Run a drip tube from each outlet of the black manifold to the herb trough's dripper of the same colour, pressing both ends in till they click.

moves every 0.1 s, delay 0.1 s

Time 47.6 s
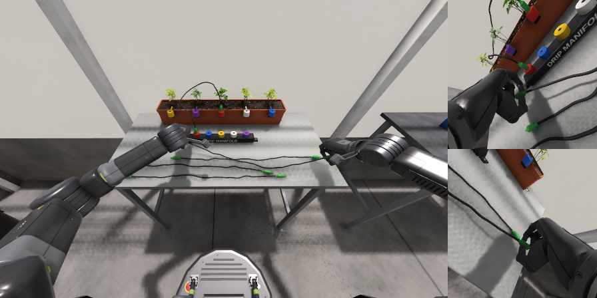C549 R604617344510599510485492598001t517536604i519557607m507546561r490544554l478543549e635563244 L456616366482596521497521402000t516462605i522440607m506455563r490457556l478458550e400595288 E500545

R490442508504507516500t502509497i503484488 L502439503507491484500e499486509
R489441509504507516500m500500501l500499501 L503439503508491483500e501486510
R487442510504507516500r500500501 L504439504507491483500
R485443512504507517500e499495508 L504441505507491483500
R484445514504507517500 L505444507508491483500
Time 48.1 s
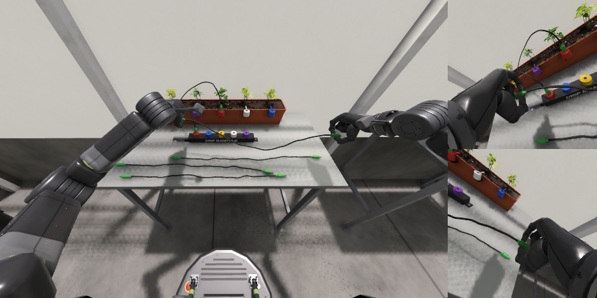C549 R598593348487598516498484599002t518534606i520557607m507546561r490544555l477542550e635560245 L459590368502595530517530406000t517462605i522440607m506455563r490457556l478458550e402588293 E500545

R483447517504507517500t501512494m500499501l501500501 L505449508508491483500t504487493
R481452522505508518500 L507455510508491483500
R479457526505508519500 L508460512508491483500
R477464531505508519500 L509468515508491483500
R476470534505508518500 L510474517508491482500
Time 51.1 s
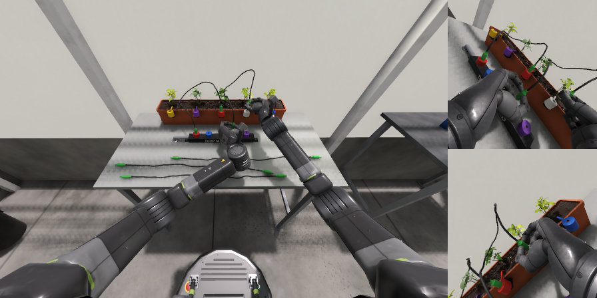C549 R528598405427516566567500574002t518534606i520557607m507545562r490544556l478542551e579609286 L512613382544527586589500454000t520463606i522440607m506455563r490457556l478458550e450614286 E500545

R497502501501500501500 L502503501502497499500
R495505502502500502500 L504506503504494499500e513495504
R495509502502500502500 L505509502504494499500e512493505
R496508501502500502500 L502508501503496499500e506494506
R498507500 L501508499e502496504
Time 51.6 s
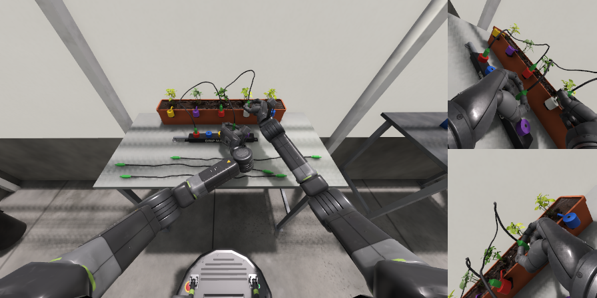C549 R527601406426513566567500574002t518534606i520557607m507545562r490544556l478542551e575611286 L513616383539522590592500460000t520463606i522440607m506455563r490457556l478458550e454612288 E500545

R498507499 L499508499e499497504
R499507499 L499507499e498496504
R499508499t501512493 L498507499e498496504
R499508499 L499507499e498496503
R499511499t501516491i503482487 L499509499t501484490i500516490e499497503
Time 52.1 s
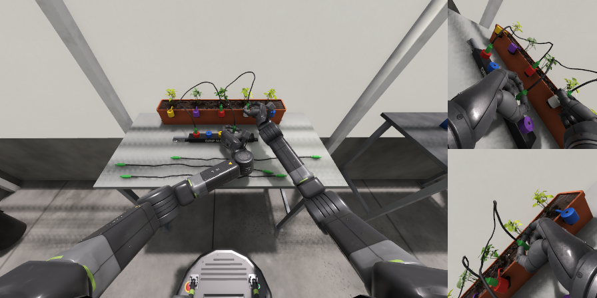C549 R526604407426512566567500574002t519534606i520557607m507545562r490544556l478542551e574613285 L513619384539521590592500460000t521463606i522440607m506455563r490457556l478458550e453610290 E500545

R499512500t501519489i504480485 L499509499t501481487i501519487e499497503
R500512500t502522486i505477481 L499508499t502478484i503521485e499497503
Rt502525484i506475478 L500507499t502476482i505524483e499499502
R500510499t503527481i507473475 Lt502473479i507526480
Rt502528481i507472474 Lt502471476i508528477
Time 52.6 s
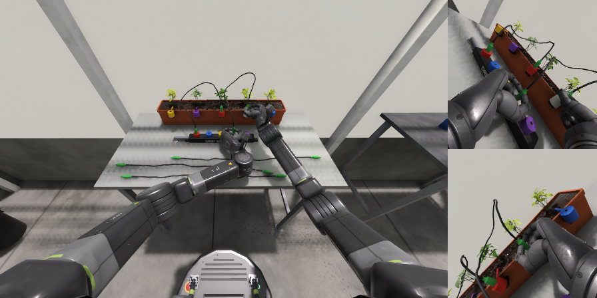C549 R527605407426511566567500575001t520536605i519557607m507545562r490544556l478542551e573613286 L513621384539521590592501460000t523462605i518440607m506455563r490457556l478458550e453609292 E500545

hold
hold
R500505499t500514492i503482488 L499503499t500485490i504517490
R500501499t500499500i500499500 L499501500t500501500i500501500e497497503
R499500499t500499500i499500500 L499500500t500501500i500499500e496495505
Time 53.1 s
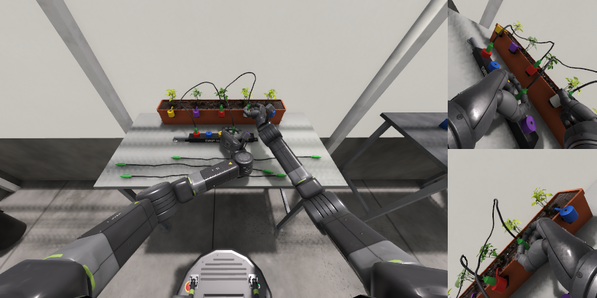C549 R527605407426512566567500574001t520535605i519558607m507545562r490544556l478542551e573613285 L513620384539522590592501460000t523462605i518439607m506455563r490457556l478458550e452608292 E500545

R499498500t500499499i500501500 L499499500t500502500e497494505
R498493500t500498499i500501499 L499494500t500502500i500499500
R498488500t499498499i500502499 L499488501i500499500
R498486499t500498500 L499486501
R498488499t500499500 L499487500i500499500
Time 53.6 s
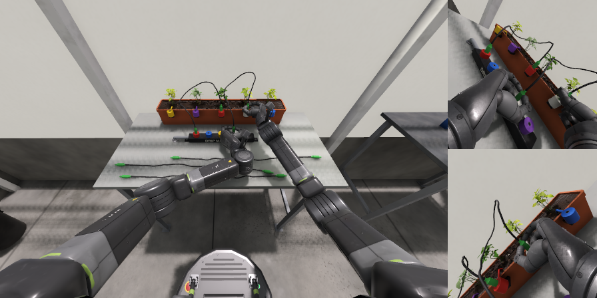C549 R526602407426512566567501574006t520532605i519561606m507545562r490544556l478542551e574612285 L513618384538522590592500460004t523465605i518437608m506455563r490457556l478458550e451606293 E500545

Rm500499502r500499502l500499501 Lt499502500i500501500m500500501r500501501l500500501
R499496499t499500501i500501501m500499507r500499503l500499503 Lt497503500i500501500m500501505r500502503l500501503
Rt498500501m500499509r500498506l501498506 L499499500t496503501m500501506r500503505l501503504
Ri499501501m500499507r500499503l500499504 Lt496502501m500500506r500501506l500501504
Rt498499501m499500505r500497504 Li500499500m500500506l500501502
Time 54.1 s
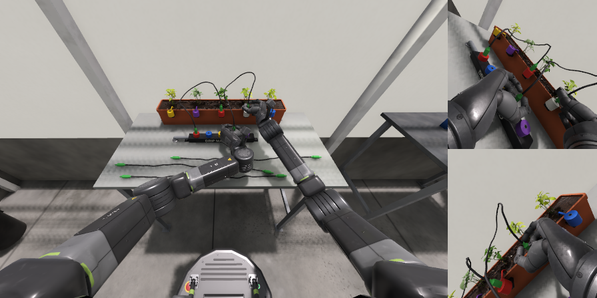C549 R526601407426512566567500574006t518532606i518562607m507543571r490542561l478540556e574611286 L513616384539522590592500460006t519468606i518438608m506456569r490460561l478461555e451606294 E500545

Rt499504501i500496501r500498505l500499504 Lt498495500i500505500m500500506r500500505l501500505
R500499499l501499504 L499499500t499495500i500505500
Rt500504500i501495500m500500501
R500500500t500502500i501494500 Li501505500l500500501
R498500500t500502500i501494500 Lt500504500i501505500
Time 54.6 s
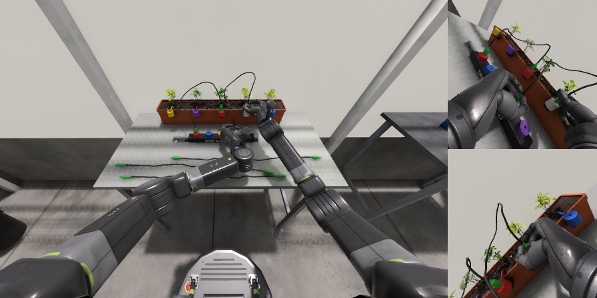C549 R526601407426512566567500574000t518536606i519557608m506543574r490540566l479539560e574611286 L513616384539522590592500460000t517464606i518442608m506456574r490460566l479461559e451606294 E500545

Rt500498500i500494499 L500500499i501505500e500495504
R497502500t500504497i501494496l500500499 L500502500t501497498i501504497
R498507501t502515490i503485489m500500497r500500498l500500498 L500505501t502486493i502511492m500500497r500500497l500500498
R499511501t503524484i505479483r500500497l501500497 L500508501t502483491i503513490l501500497
R500516502t504527481i506476480m500500497r500500497 L499511501t502483490i503515490m500500497r500500497
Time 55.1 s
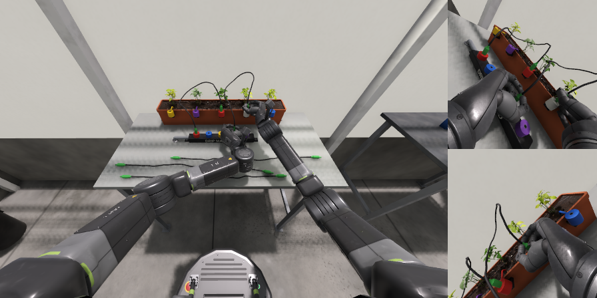C549 R525601408426511566567500575000t519538604i520551606m506543571r490540564l479539558e573612287 L514617385539521590592500460000t519463604i520448605m506456572r490460564l479461558e451605295 E500545

R501520502t504528479i506475478m500500497r500500497l501501497 L498514501t502481489i504517489m500500497r500500497l501499497e504509493
R501524503t504530477i507474476m500500497r500500497 L497517502t502478486i504519486m500500497e504511491
R502526504m500500497r500500497l500500498 L496519503t503475484i505521484m500500497r500500497l500500498e504511491
R503527505t504530476i507475477m500500497r500500497l500500498 L496519504t504473481i506524481m500500497r500499497l500500498e502508494
R503523505i507474476m500500497l500500498 L496516504t504471478i506525478m500500497l500500498e501506496
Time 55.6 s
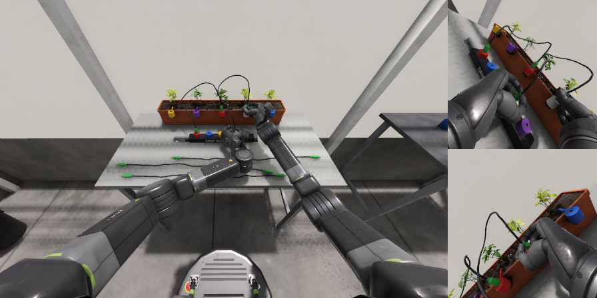C548 R525603410426511566566499575000t520540604i520549605m506544566r491540559l479540554e571612289 L514619387539521590592500460000t519461603i520449605m506456568r490459560l479460554e454607295 E500545

R503523503m500501497r500501498l500501498 Lm500500497r500499497l500499498
Rt503531471i508473470 Lt504472479i506525479m500500497l500499498
Rr499501499l500501499 Li506525480r500499498
Rm500501499r499502500l500501499 Lt504473480m500499498l500499499
Rt489494503i499506502m500500503r500500503l500500501 Lr500499499
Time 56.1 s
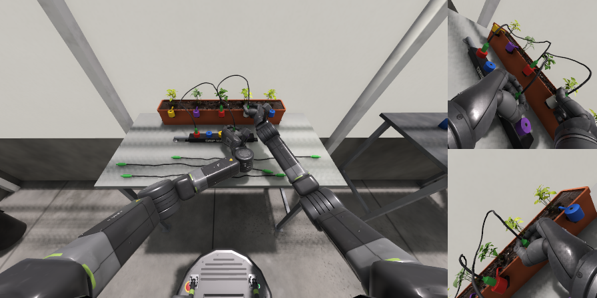C549 R525606410426514566566498575000t530551602i521543605m506545562r490543555l478541551e571612289 L514619387539521589592500460000t519460602i520449604m506455563r490458556l478459551e454607294 E500545

Rt495523477i506478474m500500503r500499503
Rt497524476m500500502r500499502l500500501 L495515501r499499500
R502507500t495518483i505484481m500500502r500500502l500500501 L496509500t503479487i504519487m500500502r500500501l500500501
R500501499t492496498i499507497m500498504r500498505l500500502 L499501499t500496500i500499499m500501505r500503503l500501503e498498502
R500498499t487472505i496529503m500499509r500499506l501498506 L500499499t498514504i497481503m500501509r500502505l500501505e498497503
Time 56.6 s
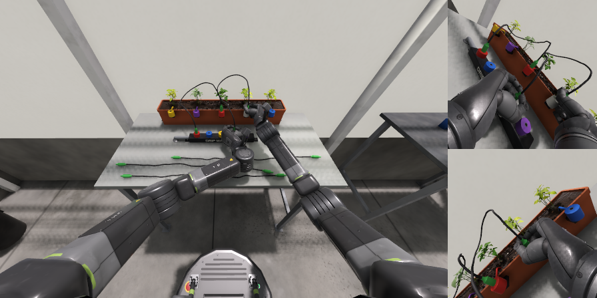C549 R525606409427515566567499574000t530552602i520543605m506545564r490543556l478541553e571612288 L514618386539522589592500460000t519461603i520447604m506456565r490459557l478459552e454607294 E500545

R500498499t487467505i496531502m500499506r500498509l501499504 L500499499t498519503i497477503m500501505r500501508l501502507
R502497495501500501500t486466503m500500506r500498508 L497496495500501501500t498520502i497478502
R504494491500499499500t491481499m500500505r500498506l500500502 L495493490499502502500t499511502i499492501m500500503r500500504l501501504
R510488482499498495500t498497499m500500507r500500505e531494494 L491485481497504505500t500503501m500500506r500500502
R514483472497497491500t501504499m500500504r500500501 L490477474495505509500i500502500m500500504
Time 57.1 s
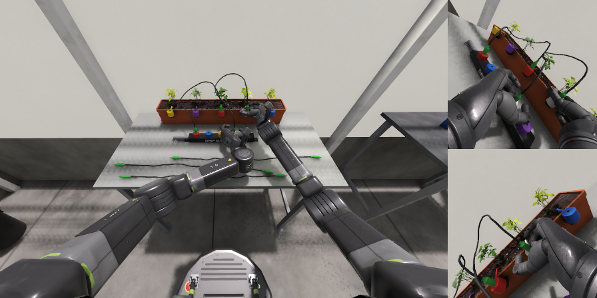C549 R527604405426517565566499575029t515514607i516574607m506543574r490540568l478539559e576611285 L513616382540526588591502458026t517482607i516424608m506457572r490460566l479461560e449607293 E500545

R516478463495496487500m500500501r500500499l501500501 L490468471492507512500
R512475458494495484500r500500498 L492462472491509514500i500501500e473488509
R508476457493494483500t500501500 L491461475490510515500e475482512
R505477457493494482500 L489462478490510516500e477479513
R504480459493494482500 L481468479490509516500t499500500e474480510
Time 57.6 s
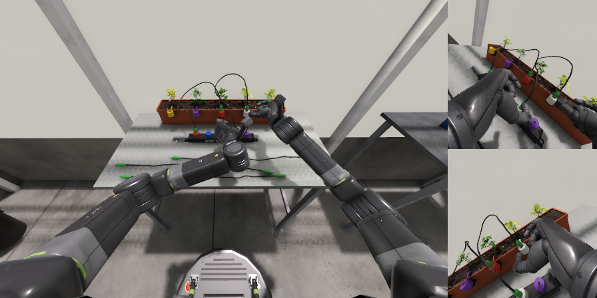C549 R533594385430543557559490580025t516519606i516574607m506543575r490540566l479539560e599601281 L508599369543550575581516443025t517481607i516425608m506457574r490460566l479461560e436602297 E500545

R505482460493494482500 L472473478490509515500e467481507
R507487461493494482500 L461479476490509515500e459483502
R508490462493494482500 L454483476490510515500e453483497
R509492463493494483500 L450488476490509515500e449484492
R510493465493494483500 L447492477491509514500e448483487
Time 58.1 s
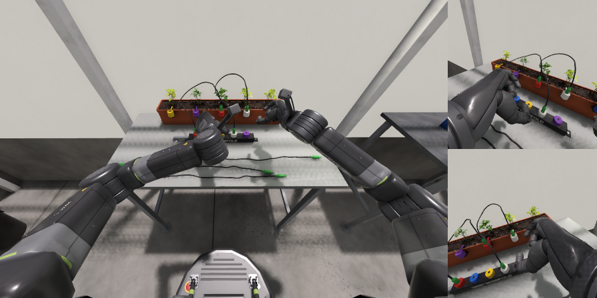C549 R537590368439565546549485586025t516519606i516574607m506543575r490540566l479539560e612589278 L491592358539569561567523430025t516481607i516425608m506457574r490460566l479461560e417594297 E500545

R511496465493494482500 L446495477491508513500e447483482
R511499466493494482500 L446497478491508513500e447482478
R512500467493495483500 L446498478492507512500e449481473
R512502468493495483500 L446500479492507512500e449480468
R512503468493495483500 L446501479492507512500e450478463
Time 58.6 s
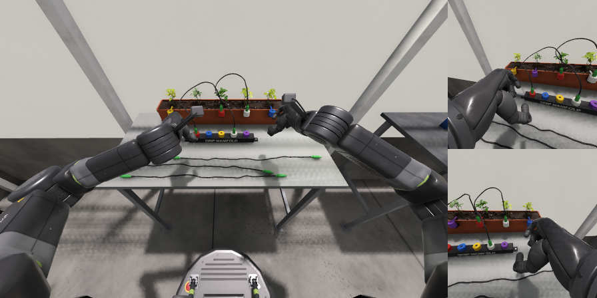C549 R544590351460586531535483592025t516519606i516574607m506543575r490540566l479539560e619580274 L462592347529585544551526418025t516481607i516425608m506457574r490460566l479461560e392585286 E500545

R512504469493494483500 L446502479491508512500
R512506471493494483500 L446504480491508512500
R511508473493494483500 L446506480491508513500
R511511475493495482500 L447509481492508513500
R510514478493495483500 L448511482491508513500
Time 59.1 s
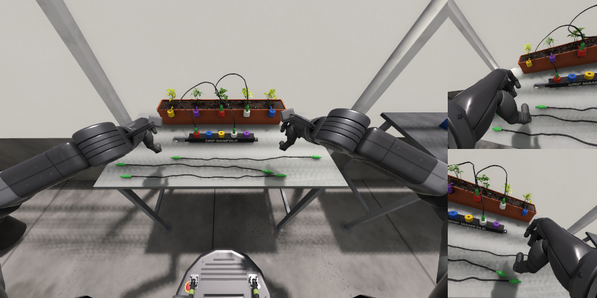C549 R551595337484597519522485596025t516519606i516574607m506543575r490540566l479539560e623575272 L436595337515595529534522409025t516481607i516425608m506457574r490460566l479461560e371573265 E500545

R510519481493495482500 L448515484490509514500
R509521484493495483500 L450518486490509515500
R508526488493495483500 L454525488490509515500
R507530491493495483500 L457530490490509515500
R505535493493494483500e493507508 L462535493490509515500
